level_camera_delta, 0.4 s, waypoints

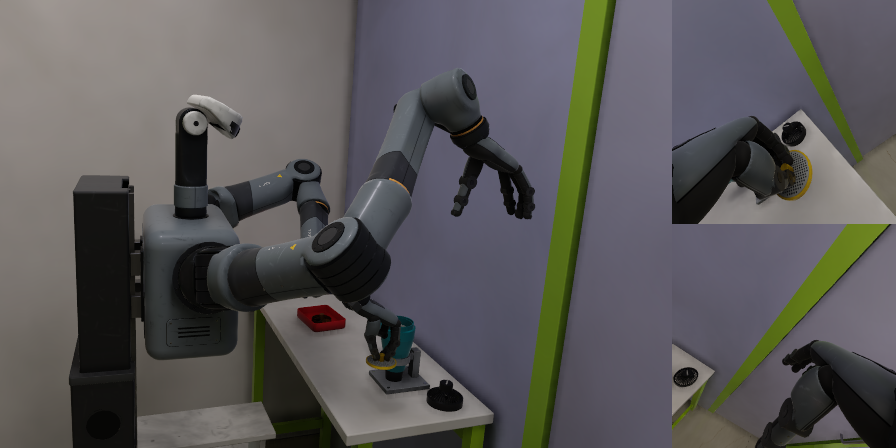R 280 193 1052, 0 100 0, 95 0 31, 96, tips 17 -13 122, 29 106 123, 6 107 125, -18 107 121. L 137 578 1266, 2 100 1, -94 2 -34, 5, tips 17 -36 123, 25 -59 125, 6 -57 125, -14 -43 56. Base. Camera 717, 1 22 98, 100 -6 0

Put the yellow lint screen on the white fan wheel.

R500500500t500500500 L519430553501485498495t501490497i500505498m500504498r500500500 B500500500
